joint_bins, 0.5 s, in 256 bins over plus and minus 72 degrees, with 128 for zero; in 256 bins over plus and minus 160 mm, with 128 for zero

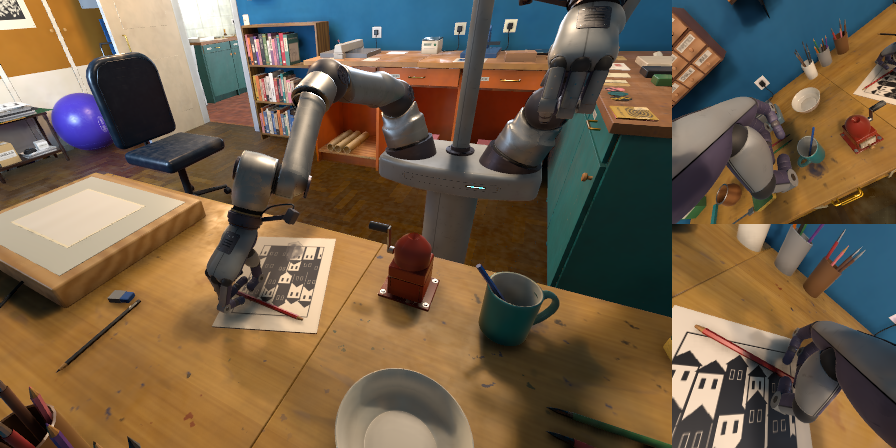R joints 1 65 61 -49 26 37, 754 -264 762, -6 0 -100, 99 -9 -6, 2, tips 17 33 112, 25 69 114, 5 36 98, -11 30 87. L joints -24 12 107 -48 41 49, 519 180 1079, 0 0 -100, -100 0 0, 6, tips 17 -31 113, 25 -71 114, 5 -36 98, -11 -30 88. Camera 1074 132 1240, -73 -41 -55, -46 89 -5

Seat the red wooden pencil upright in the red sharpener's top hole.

129 130 128 125 126 131 4 128 128 129 128 128 129 128 128 130 128 129 130 128 128 128 128 128 128 13 128 128 128 128 128 128 128 128 128 128 128 128
